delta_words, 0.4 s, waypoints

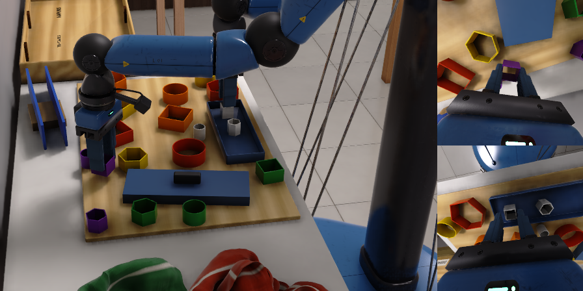R 32 761 1418, 0 100 0, 20 0 -98, 32. L -214 769 1169, 0 100 -1, -37 -1 -93, 34. Base. Camera 1550, 1 53 85, 100 -2 0

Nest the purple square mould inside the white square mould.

R left 34 up 31 away 20 ccw 8 open 29 L right 12 up 33 away 12 ccw 3 close 2 B500500500
